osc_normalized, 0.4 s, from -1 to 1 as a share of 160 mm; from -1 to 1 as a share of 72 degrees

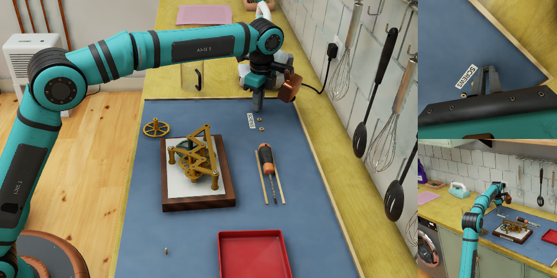R 846 318 32, 0 0 -100, 62 79 0, 9. Camera 654 -714 694, 3 79 -61, 100 -4 1

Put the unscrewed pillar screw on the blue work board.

[-0.004, -0.004, 0.001, 0.005, -0.004, 0.000, 0.56]
